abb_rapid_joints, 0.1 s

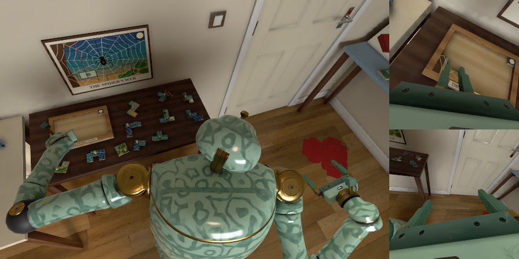R joints -48 6 103 140 -78 90 -95, 179 -445 250, 89 17 -43, 36 -85 40, 110. L joints 109 114 -115 114 58 -51 -111, 386 636 68, 54 38 -75, 57 -82 1, 21. Torso joints 237. Base. Camera -129 121 1035, 51 -9 -85, -1 -100 9
T_ROB_R: MoveAbsJ [-48.4,5.7,103.3,140.1,-78.0,89.8,-95.5], vmax, fine, tool0;
T_ROB_R: g_MoveTo 110.0;
T_ROB_L: MoveAbsJ [109.4,114.0,-115.3,113.7,58.4,-51.2,-110.5], vmax, fine, tool0;
T_ROB_L: g_MoveTo 20.7;
Set_torso [236.6];
Set_base [0.0,0.0,0.0];

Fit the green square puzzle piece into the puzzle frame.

T_ROB_R: MoveAbsJ [-48.5,5.8,103.5,140.0,-77.9,89.8,-95.4], vmax, fine, tool0;
T_ROB_L: MoveAbsJ [112.1,109.5,-115.9,122.2,56.0,-70.2,-86.0], vmax, fine, tool0;
Set_base [0.1,0.0,0.0];
